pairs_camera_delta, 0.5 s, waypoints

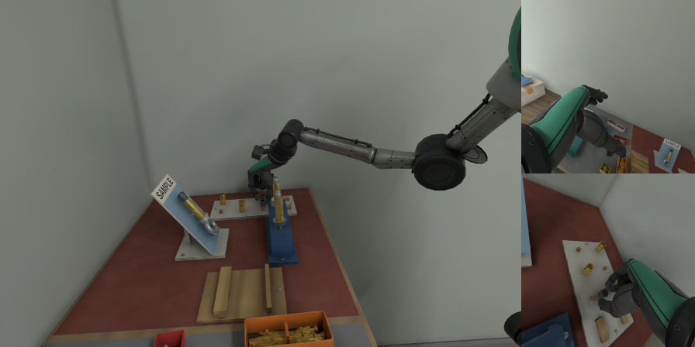R 5 70 905, 7 94 33, -70 -19 69, 15, tips 15 25 125, 15 68 125, 6 44 74, -10 40 66, -22 39 60. L 116 -217 79, -49 41 77, 79 -18 59, 96, tips 15 12 123, 21 -106 124, 4 -106 125, -13 -107 122, -28 -104 102. Base. Camera 398, -7 -94 -33

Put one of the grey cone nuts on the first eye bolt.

R: position x=+1 y=+9 z=+3 rotation rx=-0.5 ry=+0.0 rz=+0.2 grip=-2 thumb thumb_x=+0 thumb_y=+3 thumb_z=+0 index index_x=+0 index_y=-2 index_z=+0 middle middle_x=+0 middle_y=+0 middle_z=+0 ring ring_x=+0 ring_y=+0 ring_z=+0 little little_x=+0 little_y=+0 little_z=+0 | L: position x=+1 y=+1 z=+0 rotation rx=+0.1 ry=-0.1 rz=+0.1 | base forward=+0 left=+0 turn_left=+0.1
